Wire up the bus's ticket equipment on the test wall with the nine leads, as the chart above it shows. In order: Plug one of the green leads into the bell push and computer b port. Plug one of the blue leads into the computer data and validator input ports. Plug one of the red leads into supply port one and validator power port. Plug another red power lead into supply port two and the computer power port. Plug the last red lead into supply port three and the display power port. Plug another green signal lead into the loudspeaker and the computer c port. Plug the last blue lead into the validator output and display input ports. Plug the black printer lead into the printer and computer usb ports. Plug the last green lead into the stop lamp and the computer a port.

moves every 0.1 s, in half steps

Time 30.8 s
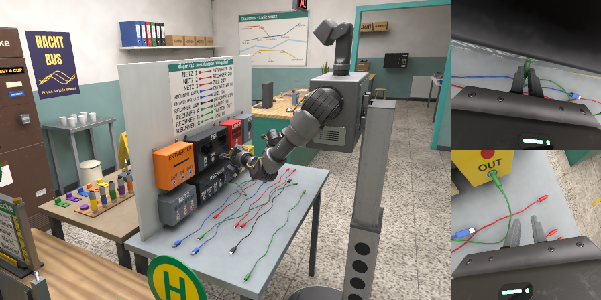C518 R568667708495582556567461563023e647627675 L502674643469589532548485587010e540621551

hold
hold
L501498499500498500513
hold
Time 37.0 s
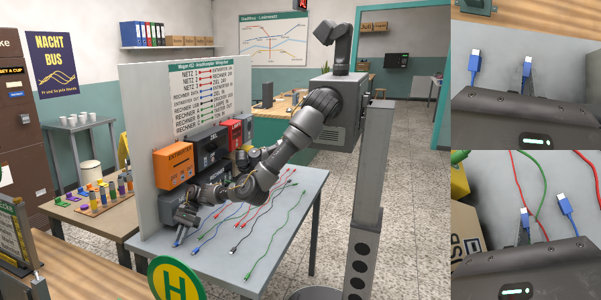C518 R541689682534579550578506437015e595621655 L448690521464580451419500559015e524620502

R497474500499486501500 L501482501500506500500
R496448499499474501500 L501464501499514499500
R492442485500468500500 L504452501500520500500
R490454467501464499500 L510450501500524500500
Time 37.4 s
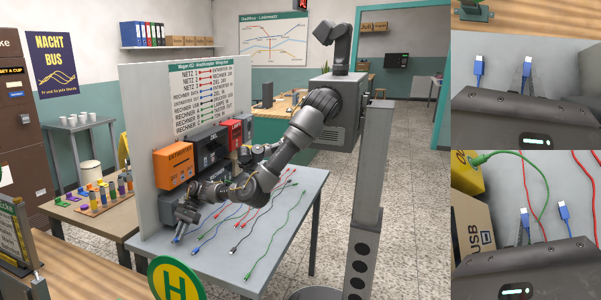C518 R540682682527580554585506447015e601622661 L448685522462579453423501564015e526621496

R483466450501462499500 L513456504500526500500
R478476440500462497500 L516464503500526500500
R477480436500464497500 L517474508500526500500
R477480436500462497500 L519478509500526500500
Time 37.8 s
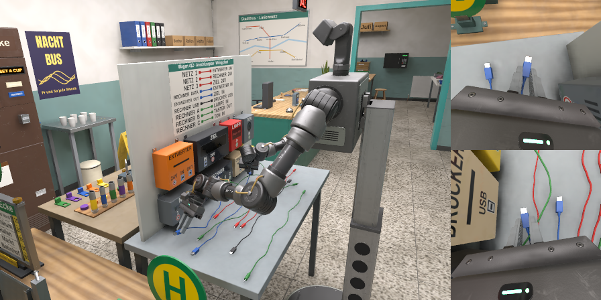C518 R535675669511579560597505476015e602622662 L451676523452580463439500579015e530621486

R478480437500462497500 L520480510500526500500
R480480436500462500500 L523482510500526500500
R478482435500462500500 L522480509500526500500
R477484436500462497500 L522482509500526500500
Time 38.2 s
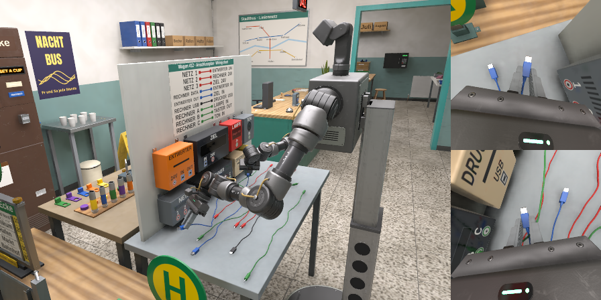C518 R530671656494579561600504504015e601622661 L456672525446579473455500589015e534622480

R472484435500462497500 L523484510500528500500
R468484437500464500500 L525484511500528500500
R467488438500464500500 L526486510500526500500
R467490438499462499500 L526488510500526500500
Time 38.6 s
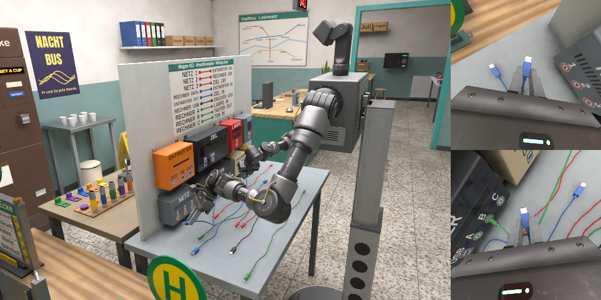C518 R524667642479579558595503531015e597621657 L461668527441579484474500596015e540623474

R463494440499462499500 L526490510500526500500
R460494440499462499500 L526492513500526500500
R457496440500462500500 L528496514500526500500e522502482
R456496439500462500500 L528498511500526500500e522500482
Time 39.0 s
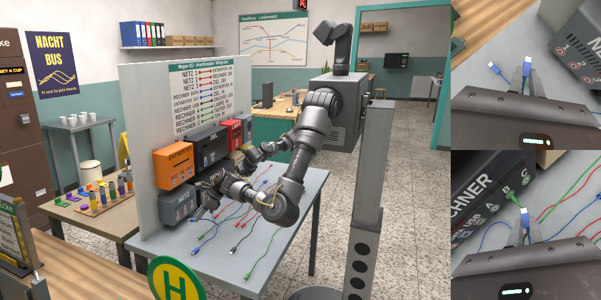C518 R517666631466579551584502553015e594621653 L466667529440579494491500600015e546624470

R456498439499462499500 L529498513500526500500e525500482
R457500440500462497500 L532500512500526500500e526500483
R459498441501462499500 L532500512500526500500e520498480
R459498441500464500500 L529500513500526500500e516496482
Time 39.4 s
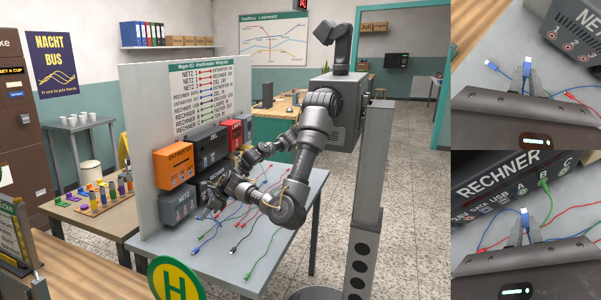C518 R506666616453579538564501577015e589619648 L473666532439579507512500599015e550623465

R462498450499468499500e475486480 L526500510500522500500e512496484
R468498458499474499500e478486483 L520500507500516500500e508496488
R483500477500484500500 Le503498494
L503500503500504500500
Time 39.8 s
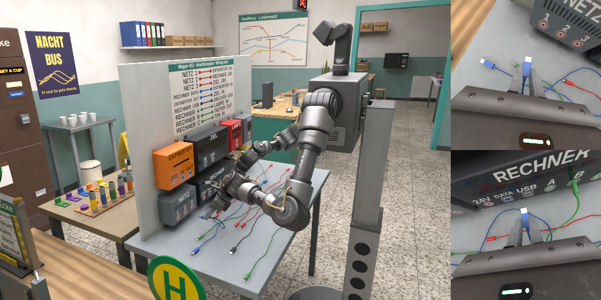C518 R499666608447580529548500588015e585616644 L478666534441579514524501597015e552623463

R501498501
hold
hold
hold
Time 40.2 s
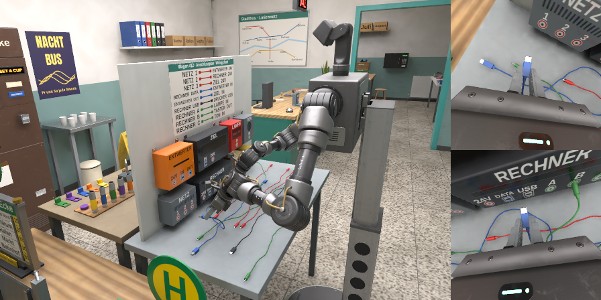C518 R499666608447580528548501588015e585617645 L478666534441579515525501597015e552622462

hold
hold
R485512492
R469524483501502499500
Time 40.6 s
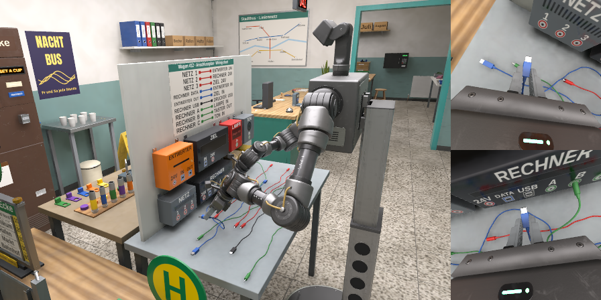C518 R498667607447580528548501588015e584616644 L478666534441579515525501597015e552622462

R459530477
R459530477
R467522483
R474514493
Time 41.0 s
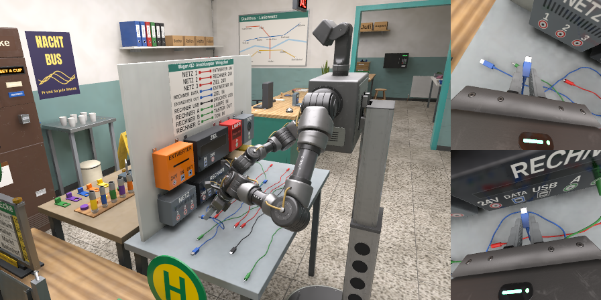C518 R490673603448580530549499587015e577612634 L477667534441579515525500597015e552622462

R479508503
R482504505
R488502505
hold
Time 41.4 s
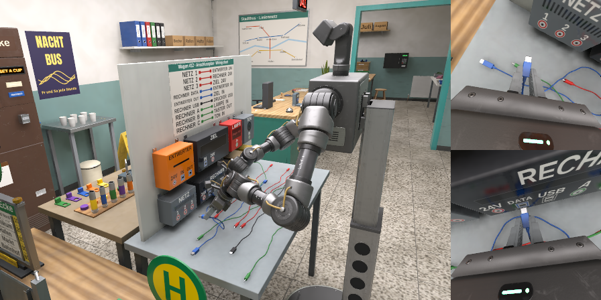C518 R486674604447580529548500587015e575610631 L478666534441579515525501597015e552622462

hold
R503498500
hold
R500500500
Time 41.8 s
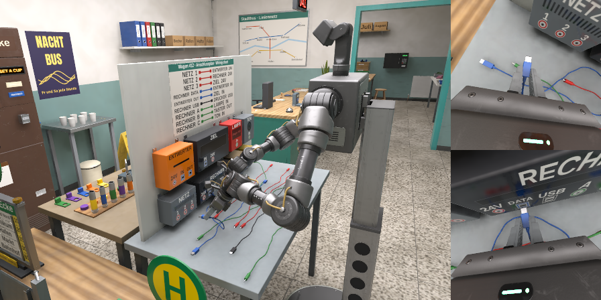C518 R486674604447580529548500588015e575610632 L478666534441579515525501597015e552622462

R492500503
R484498509
R481498512
R478498513
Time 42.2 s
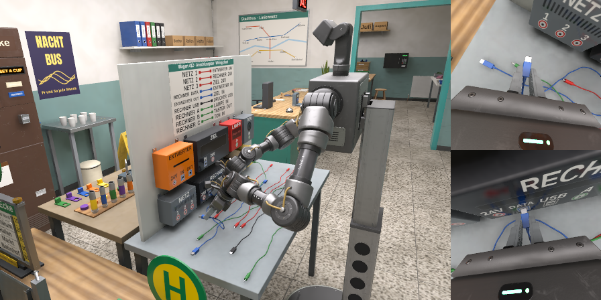C518 R484674605448580529548500588015e574608630 L478666534441579515525501597015e552622462

R477498514
R481498512
R480498514
R478498513
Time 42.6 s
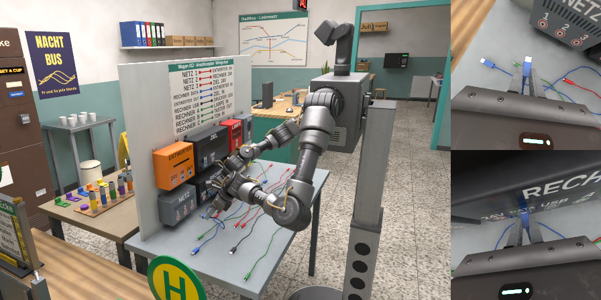C518 R482674606449581529548500588015e572607629 L478666534441579515525500597015e552622462

R481498512
hold
hold
R492498506
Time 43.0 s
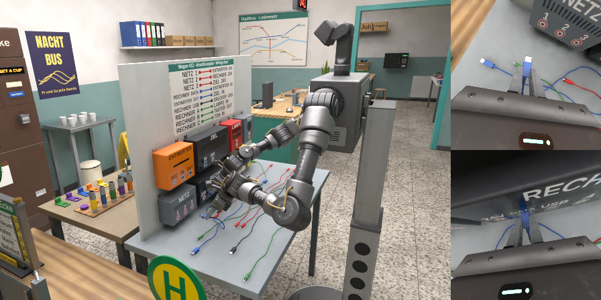C518 R482674606449581528548500588015e572607629 L478666534441579515525501597015e552622462

R500498503
R501498501
hold
hold
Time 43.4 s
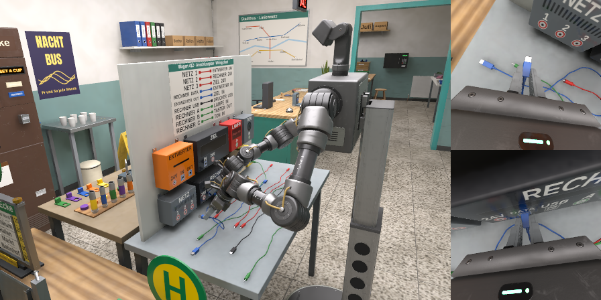C518 R482674606448580529548500588015e573607630 L477667534441579515525501597015e552622463

hold
R501498501501500501512
hold
hold
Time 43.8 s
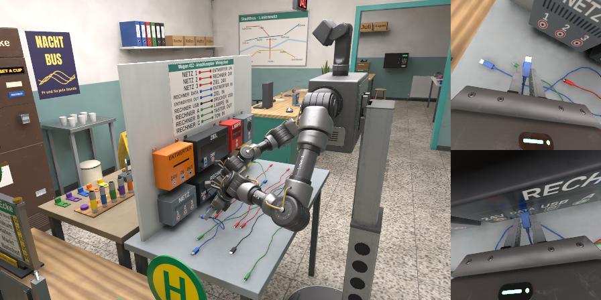C518 R482674606447580529548500588027e573608630 L477667534441579515525501597015e552622463

hold
R503498500
R514482494
R532466486
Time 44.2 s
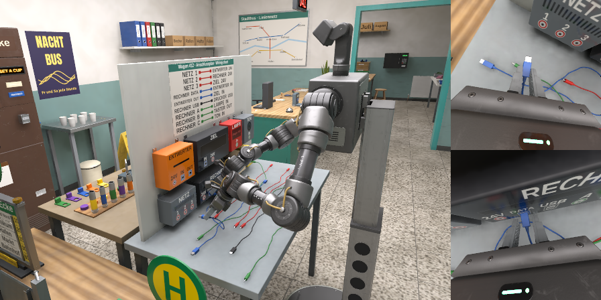C518 R483672605447580529548500588027e574608631 L478667534441579515525500597015e552622462

R554462481
R571468481501502501500
R571478483
R559486488
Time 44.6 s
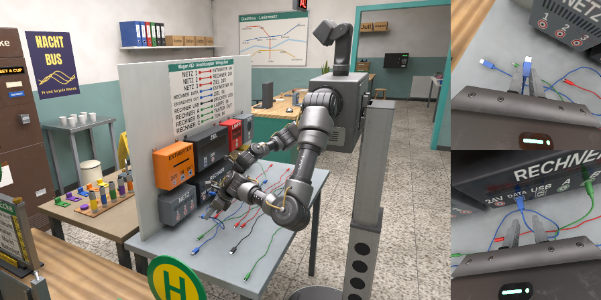C518 R496665601447579530548500587027e581614638 L478666534441579515525501597015e552622462

R532494494
R511500497
hold
hold
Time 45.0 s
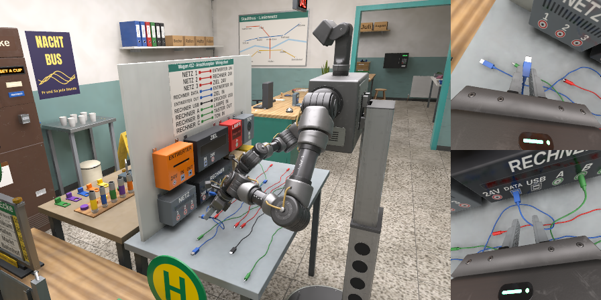C518 R500665600447579530549499587027e583616639 L478666534441579515525501597015e552622462

B499500501
B492500511
B480500527
L505496494 B470499540
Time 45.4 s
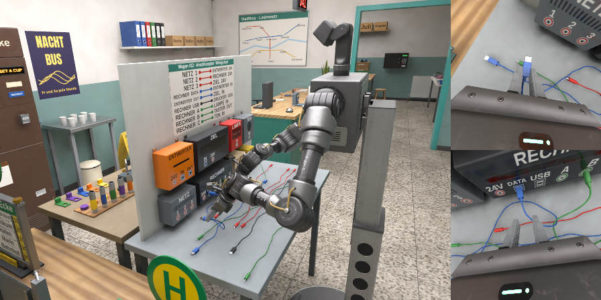C518 R501665595446580528546500589027e584616636 L481667528441580512522501598015e559623458

B470499540
B481499525
hold
L487508515
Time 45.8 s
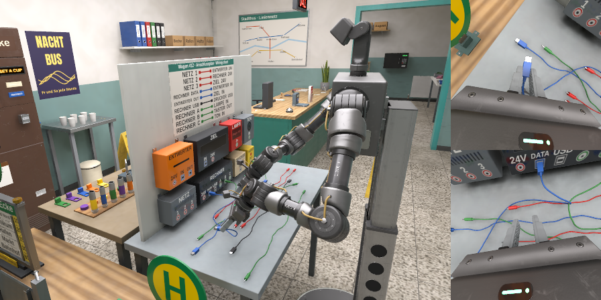C518 R509663578443578524538499592027e585616628 L495665509439579509514500599015e575622448

hold
hold
hold
hold
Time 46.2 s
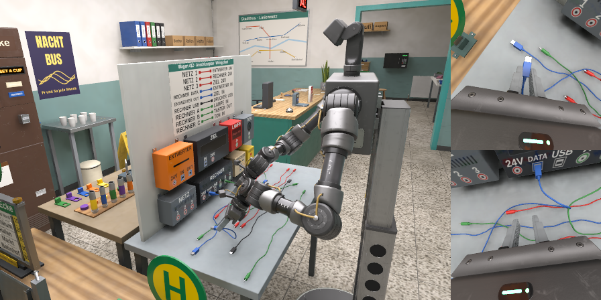C518 R507665581444579524539499592027e585616628 L492667512440579508514501599015e574623449

hold
hold
R495504506499500499500
hold
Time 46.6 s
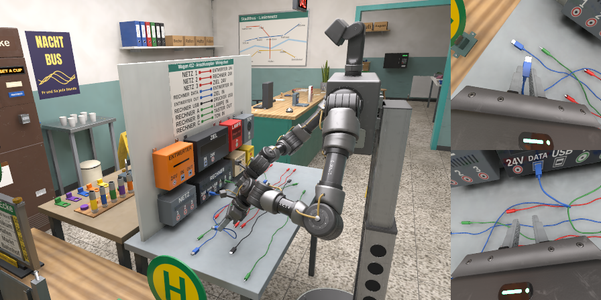C518 R507665581444579524539500592027e585616628 L492667512440579508514501599015e574622449

hold
R507498501501504501500 L488478513502506504500
R506500508501508501500 L469458531503510508500
R504500514500512500500 L453442549505514510500
